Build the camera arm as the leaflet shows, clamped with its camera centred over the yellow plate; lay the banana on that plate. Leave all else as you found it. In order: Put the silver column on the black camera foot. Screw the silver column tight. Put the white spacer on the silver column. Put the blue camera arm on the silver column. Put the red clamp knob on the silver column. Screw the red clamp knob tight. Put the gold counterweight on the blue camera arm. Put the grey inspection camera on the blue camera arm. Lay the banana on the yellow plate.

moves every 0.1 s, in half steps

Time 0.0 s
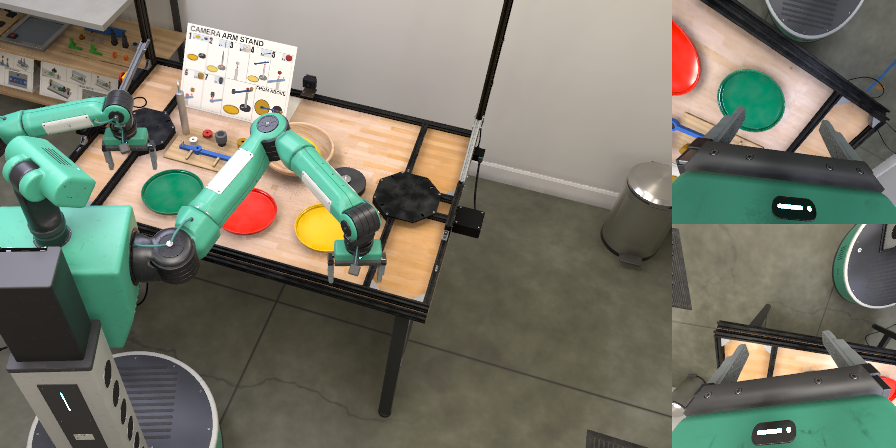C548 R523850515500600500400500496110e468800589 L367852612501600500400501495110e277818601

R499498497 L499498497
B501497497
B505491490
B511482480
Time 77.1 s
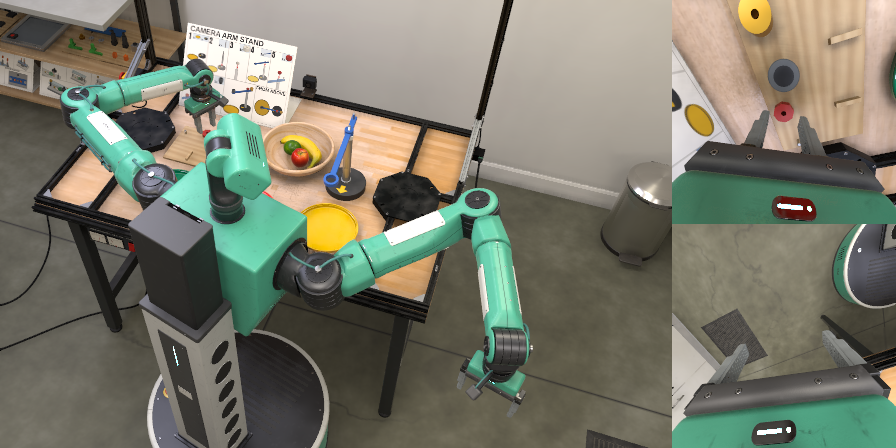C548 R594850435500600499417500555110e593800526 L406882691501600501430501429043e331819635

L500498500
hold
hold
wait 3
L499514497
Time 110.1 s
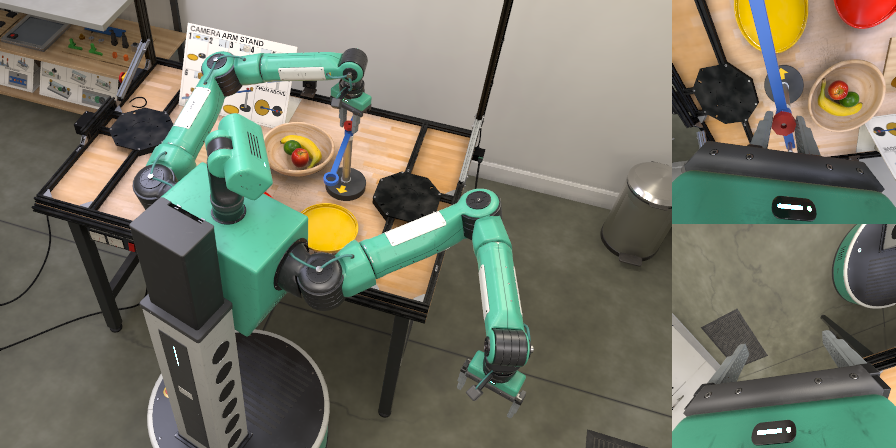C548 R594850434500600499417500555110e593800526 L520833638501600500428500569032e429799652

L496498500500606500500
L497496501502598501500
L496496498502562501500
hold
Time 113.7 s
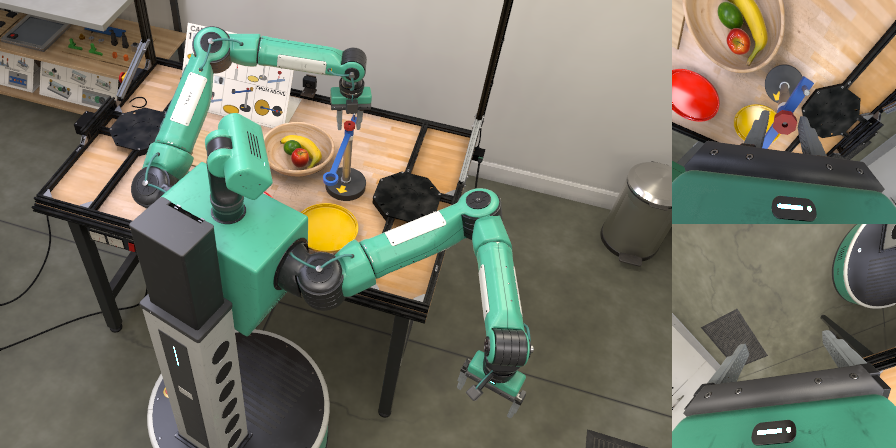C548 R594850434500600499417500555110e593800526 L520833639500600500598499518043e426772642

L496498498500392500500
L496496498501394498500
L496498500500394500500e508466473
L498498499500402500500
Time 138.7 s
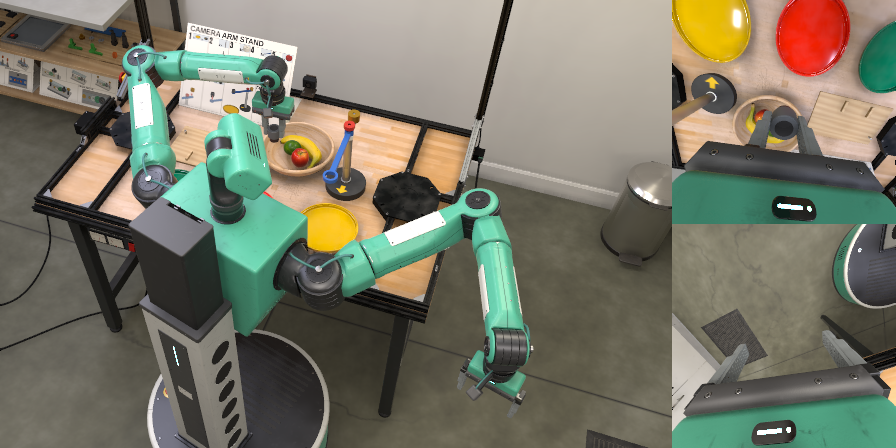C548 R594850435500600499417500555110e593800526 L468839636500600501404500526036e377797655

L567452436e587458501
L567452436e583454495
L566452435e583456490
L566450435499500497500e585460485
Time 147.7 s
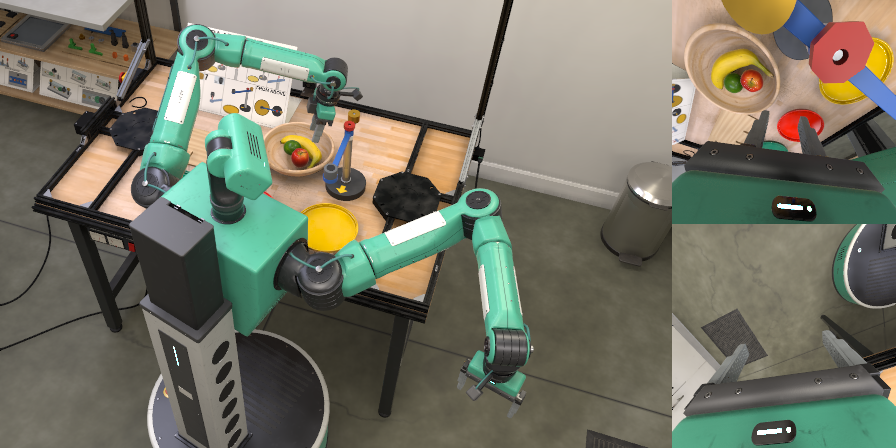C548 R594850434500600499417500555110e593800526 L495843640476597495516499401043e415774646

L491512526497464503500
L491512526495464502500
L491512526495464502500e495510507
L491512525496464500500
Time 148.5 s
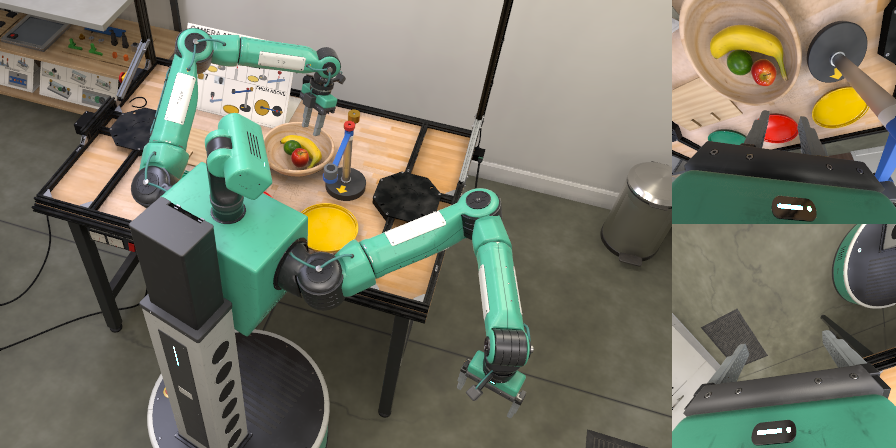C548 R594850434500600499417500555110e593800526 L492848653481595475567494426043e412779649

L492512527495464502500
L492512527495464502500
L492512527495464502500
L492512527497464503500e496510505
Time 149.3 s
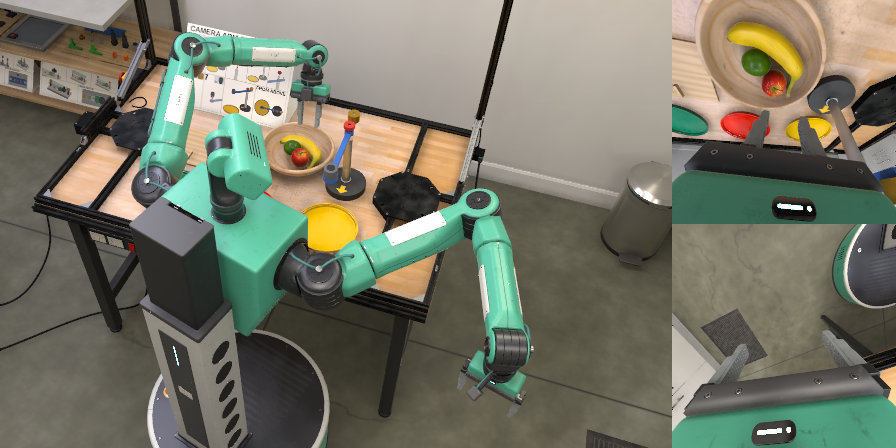C548 R594850434500600499417500555110e593800526 L490854665497592461596493474043e407785652

L494512528497462503500
L494512528495464502500
L494512528495464502500e486530511
L494512530495464502500e484532513
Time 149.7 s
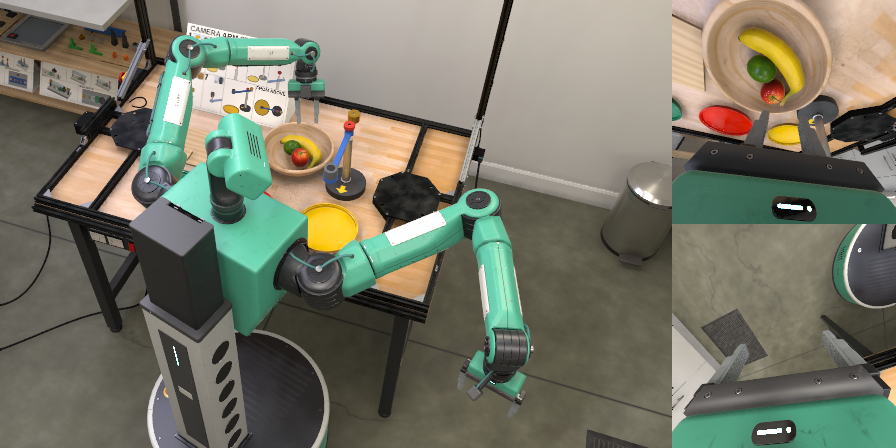C548 R594850434500600499417500555110e593800526 L490857672506591458600494503043e404789654

L494512530495464502500
L494510528497464501500
L495512526497464501500
L497514523495464502500
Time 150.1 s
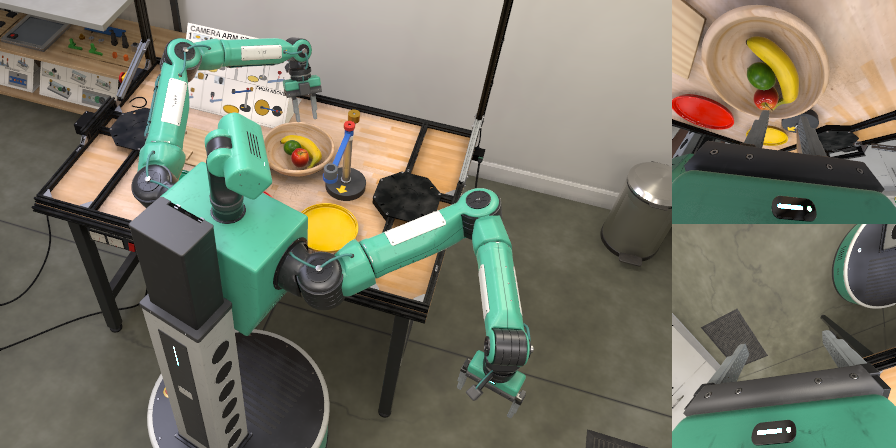C548 R594850435500600499417500555110e593800526 L489860678516589458596496527043e400792655

L498516519495466502500
L499518513497470501500
L503530503497482501500
L504540495
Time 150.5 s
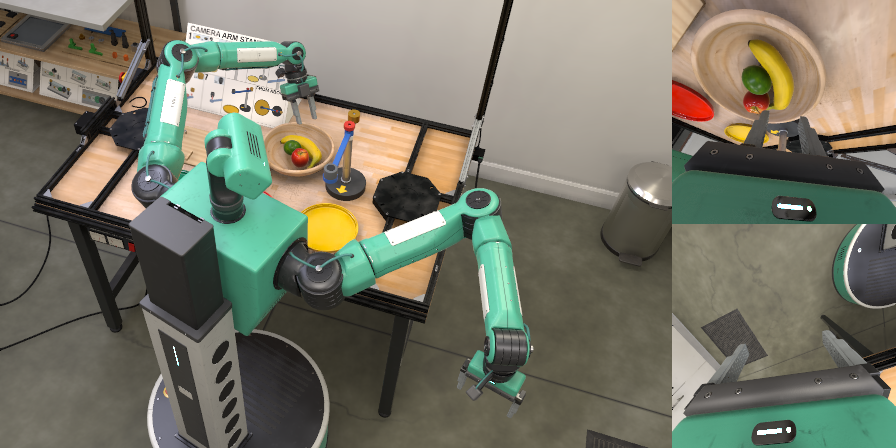C548 R594850434500600499417500555110e593800526 L489865681524588460586499550043e398795656

L505534493
L503520493
L501506494
hold
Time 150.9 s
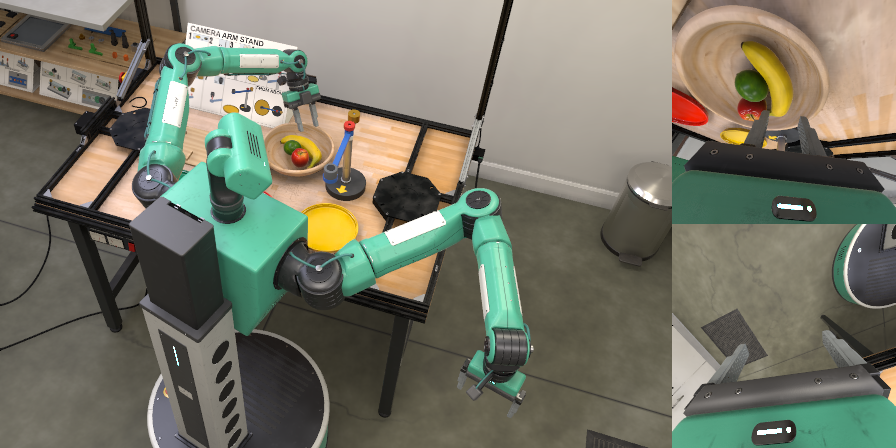C548 R594850435500600499417500555110e593800526 L490871680524588459586499550043e399797657

hold
hold
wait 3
L505520489
L510542476502502501500e508534508
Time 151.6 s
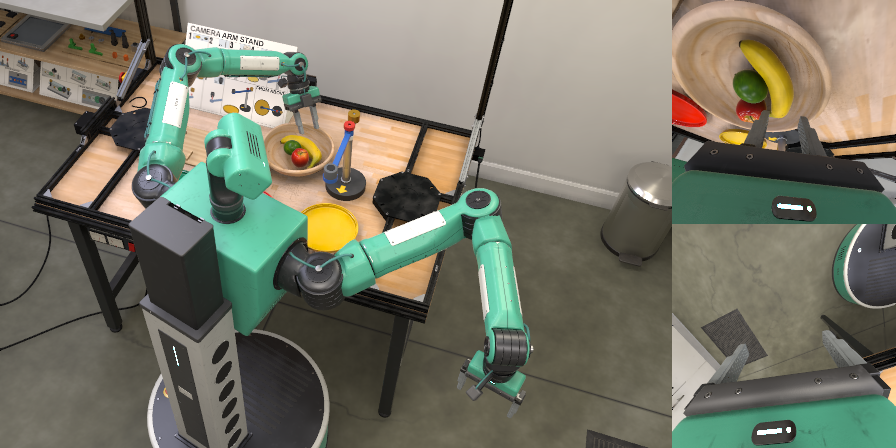C548 R594850434500600499417500555110e593800526 L491874679524588459587499550043e400798657

L512552473
L510548476
L511542479
L509540480
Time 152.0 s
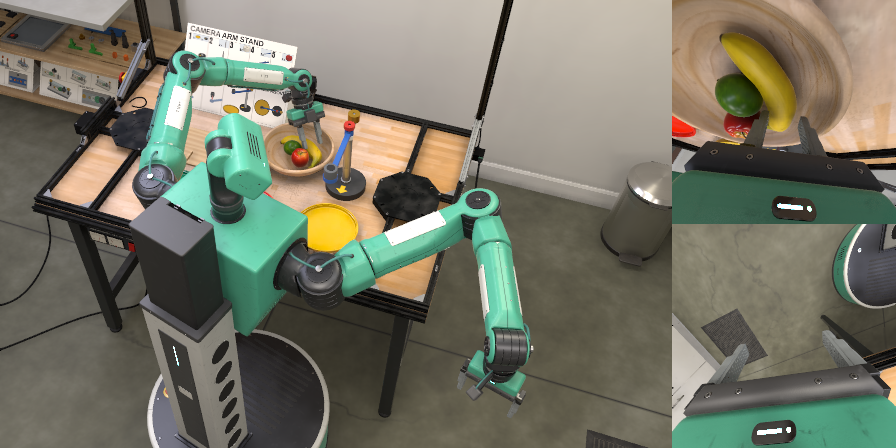C548 R594850434500600499417500555110e593800526 L494884674523588460587500549044e401804658

L507530484
L507526490
L504520495
hold
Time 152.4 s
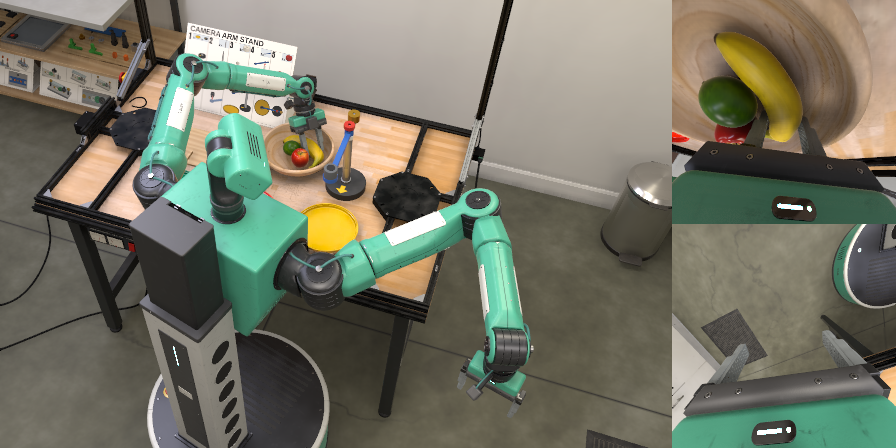C548 R594850435500600499417500555110e593800526 L495889672523588459587500549044e403806659

hold
hold
L498498499
L498498499501500498496
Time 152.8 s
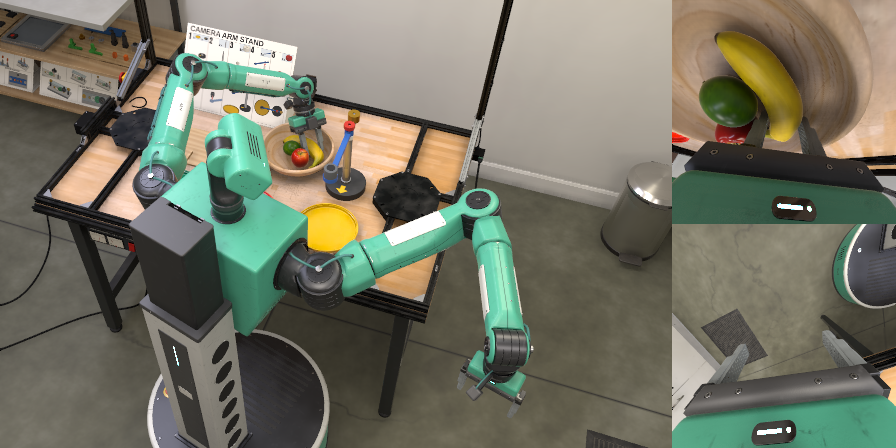C548 R594850434500600499417500555110e593800526 L495889672524588460587499549043e403806659

hold
L498498499500500500500
L498498499500500500496
hold
hold
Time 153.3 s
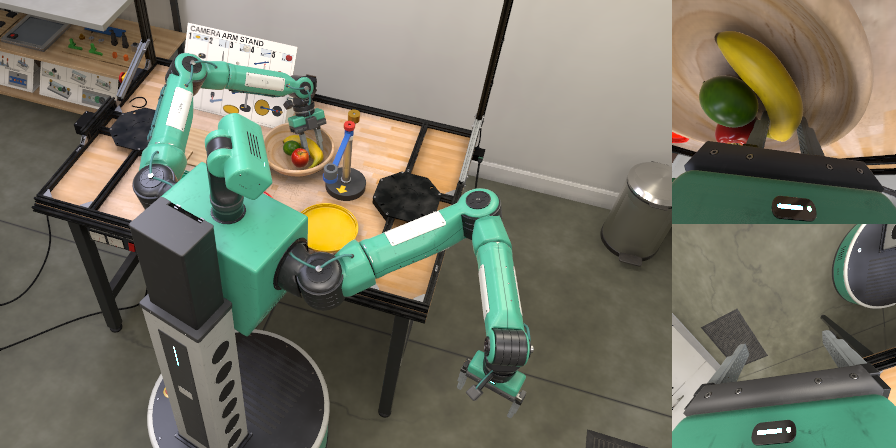C548 R594850434500600499417500555110e593800526 L495888672524588460587499549039e402806659

hold
L498498499500500500496
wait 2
L504484502
L508466506
L508452506
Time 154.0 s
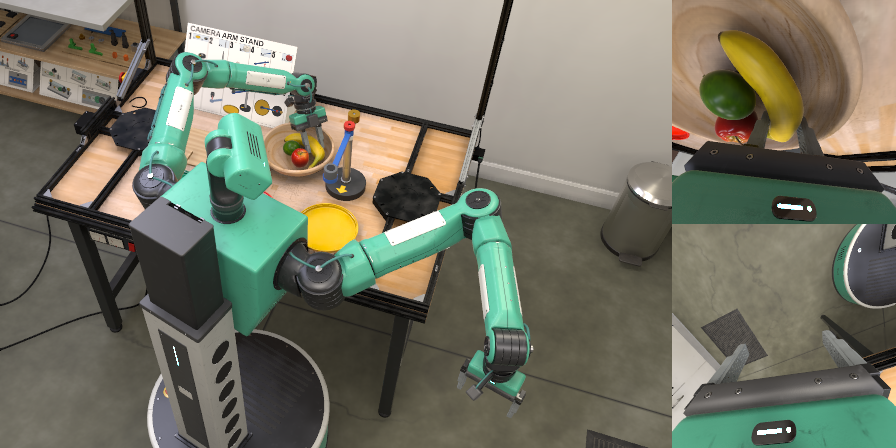C548 R594850435500600499417500555110e593800526 L496885672524588460587499550039e403805658

L505442502
L501426503
L499416502
L500426500500500500506
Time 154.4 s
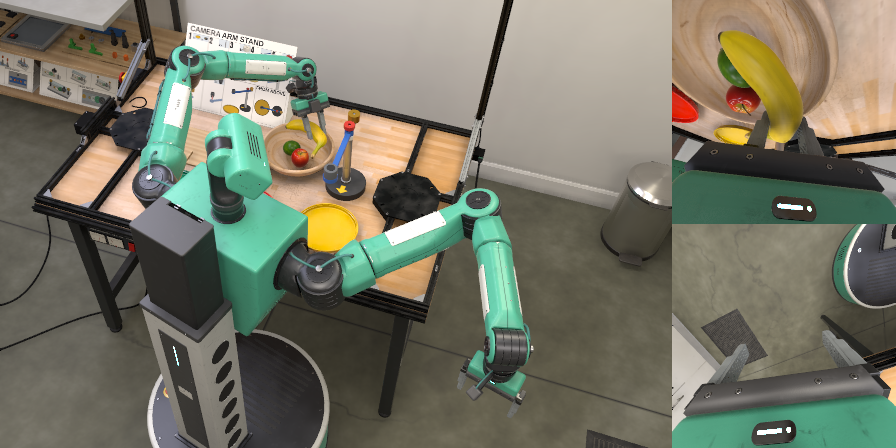C548 R594850435500600499417500555110e593800526 L498870673524589460587499550039e402798657

L500450500
L499474502
L497490501
hold
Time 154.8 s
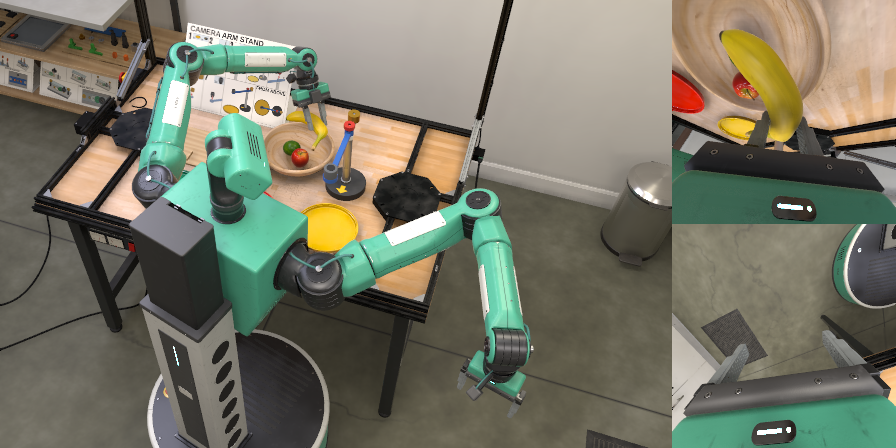C548 R594850434500600499417500555110e593800526 L498863673524589460587499549038e402795656

hold
hold
hold
L502482475e502482495
L503466447500498500500
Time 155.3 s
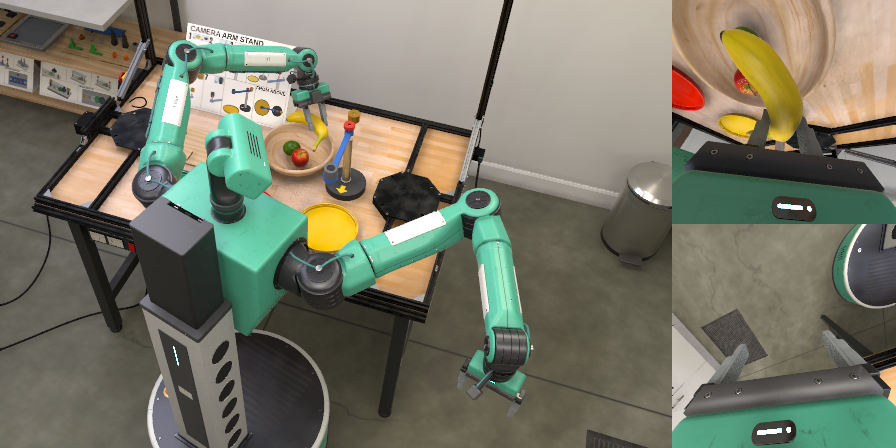C548 R594850435500600499417500555110e593800526 L498861670524588460587499550038e402793656

L497466422500490500500
L488476403500478500500
L482488396500472500500
L482498396498470499500
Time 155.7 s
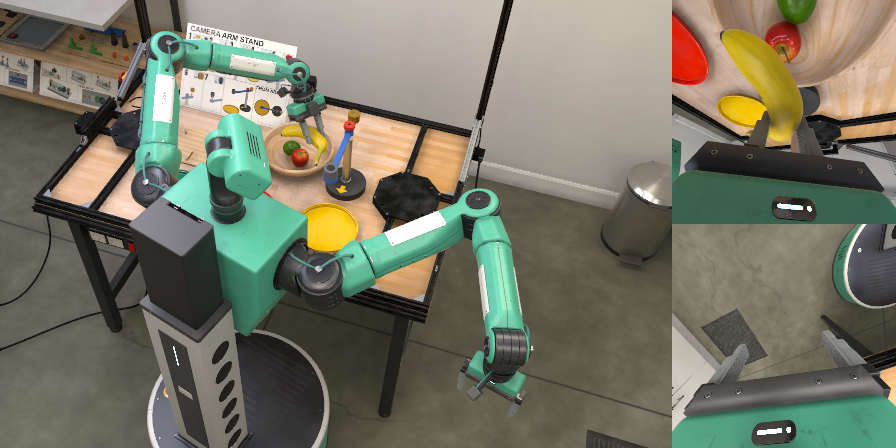C548 R594850434500600499417500555110e593800526 L497857651529589464579499562038e392784652

L491510396498468499500
L501522398497468501500
L516534404497468501500e526474490
L530546411500466500500e558468486
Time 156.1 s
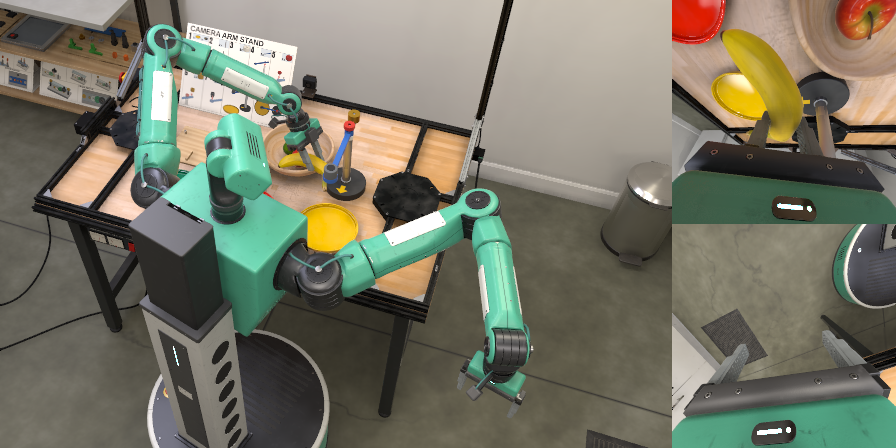C548 R594850434500600499417500555110e593800526 L498864626539588473558500581038e392776649

L540554419500468500500e595450472
L544556423500470500500e630430448
L544556430500470500500e652424422
L540552439501474498500e656432402
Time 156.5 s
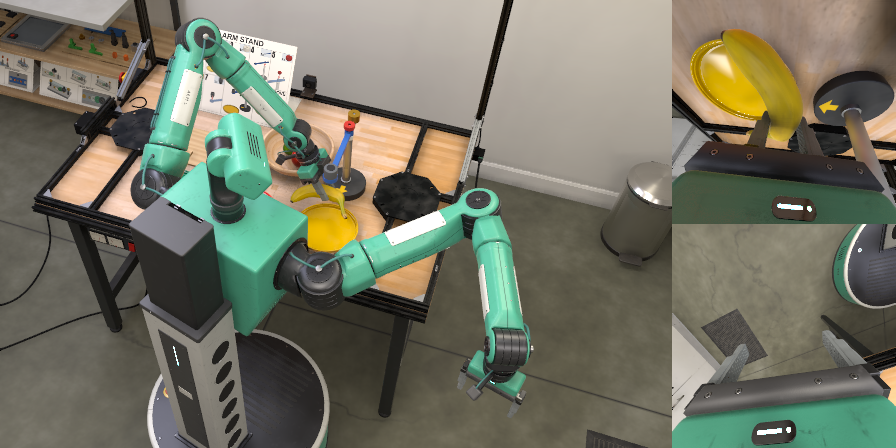C548 R594850434500600499417500555110e593800526 L508877610544588482538500592038e418762637

L527544457501484498500e622466420
L518534473500492500500e578496456
L515532480
L513532484
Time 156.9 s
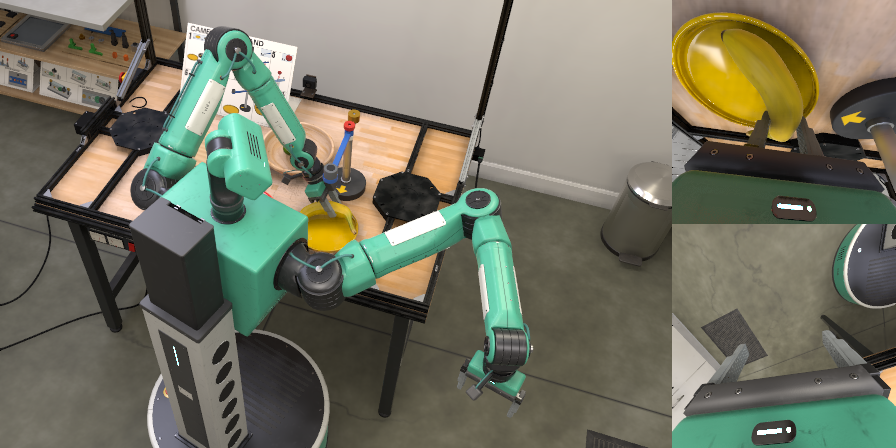C548 R594850435500600499417500555110e593800527 L513886604545588484533500594038e439758624

L513522486500502500500
L507514488
hold
L498500499
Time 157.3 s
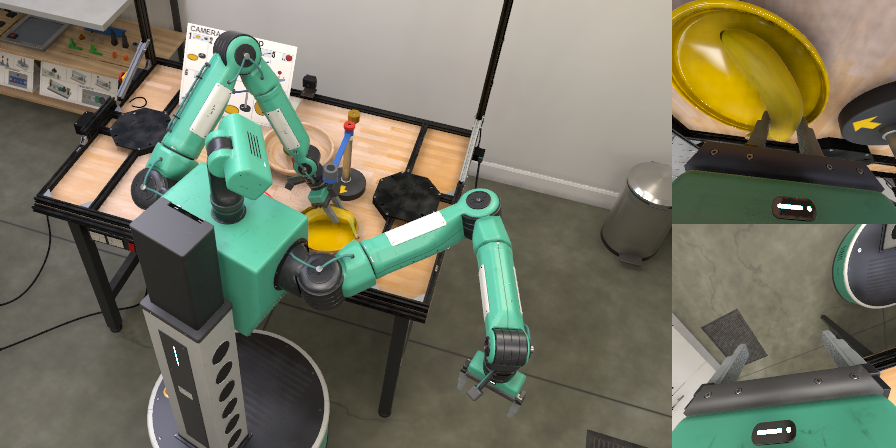C548 R594850434500600499417500555110e593800527 L515889602545588484534500594038e445760622

hold
hold
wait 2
L498498499498500499513
hold
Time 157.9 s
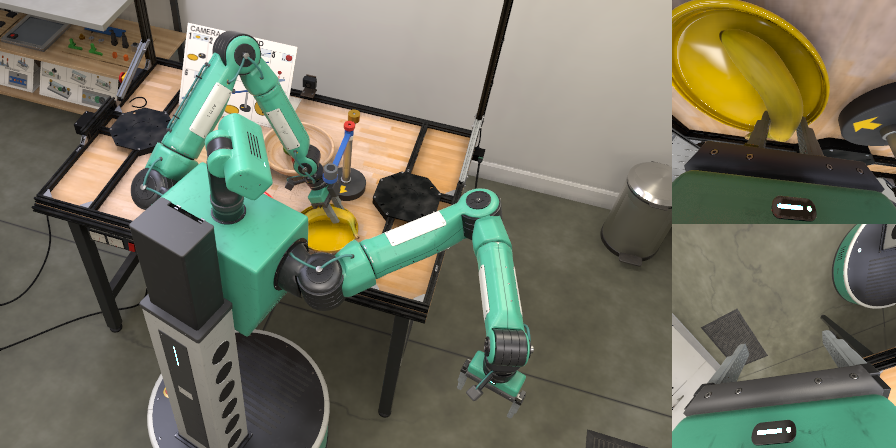C548 R594850434500600499417500555110e593800526 L515889602545588483534501594048e444760623

L497498501500500500500
hold
L491488500
L481470505501498498500
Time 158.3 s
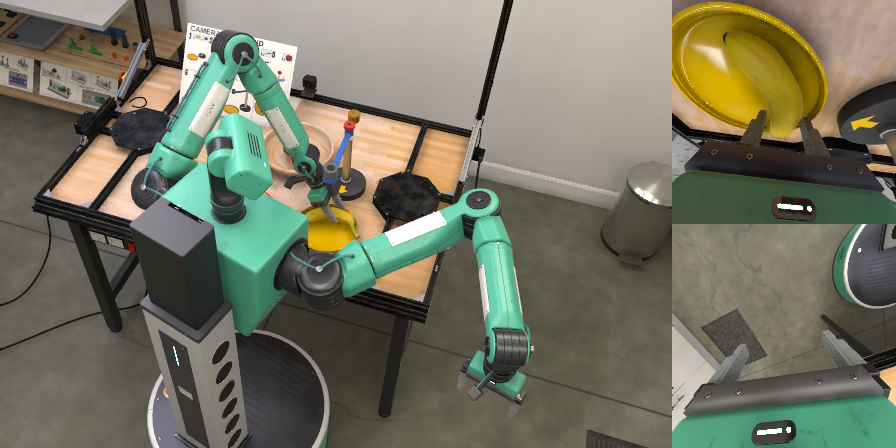C548 R594850434500600499417500555110e593800526 L514887602545588484533501594051e443760623

L470452509
L463440510
L452440514
L440448517e413472510
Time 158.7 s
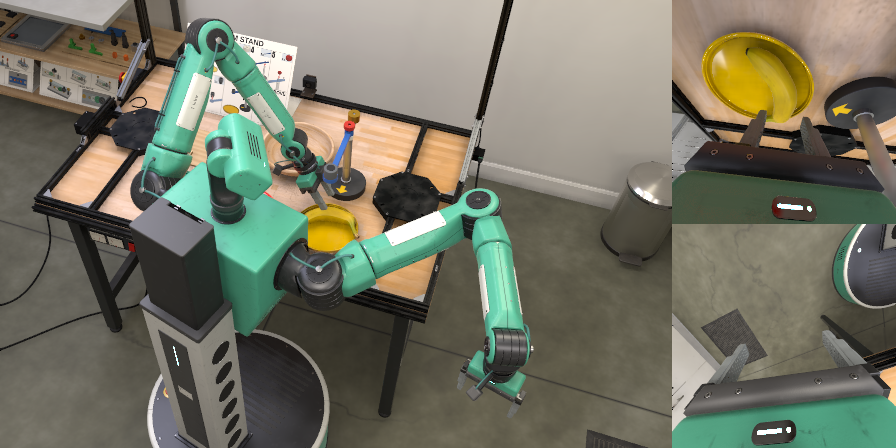C548 R594850434500600499417500555110e593800527 L505875606546588484533500595051e428752625

L429458522e403484517
L422466525e384504535
L426474524e387518540
L444482519e415520530
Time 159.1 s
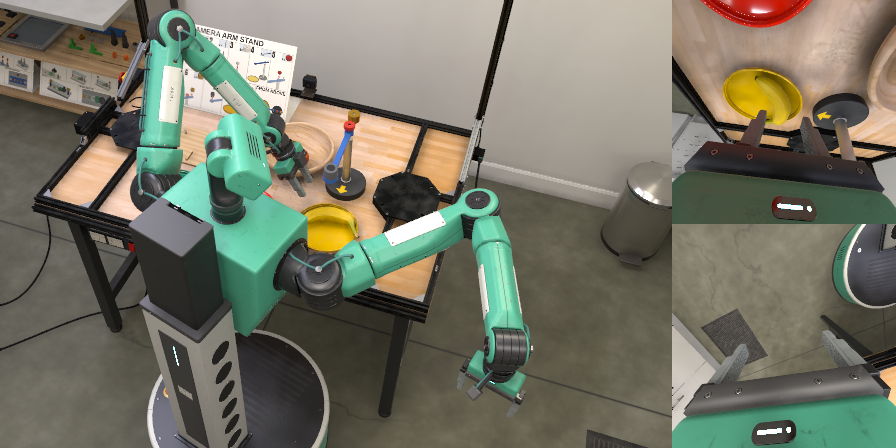C548 R594850435500600499417500555110e593800526 L489868611546587484533500594051e404751630

L467490510e450516520
L488496503e481510509
Le498506504
hold
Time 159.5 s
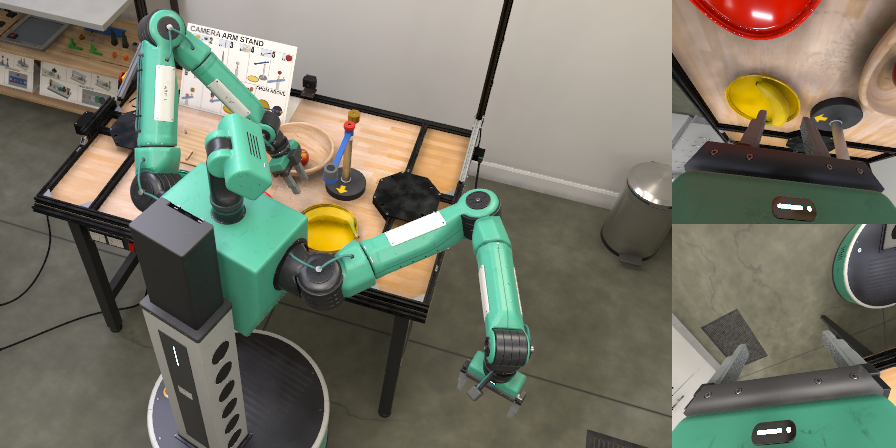C548 R594850434500600499417500555110e593800526 L487867612545588484533500594051e397753632

hold
hold
hold
hold
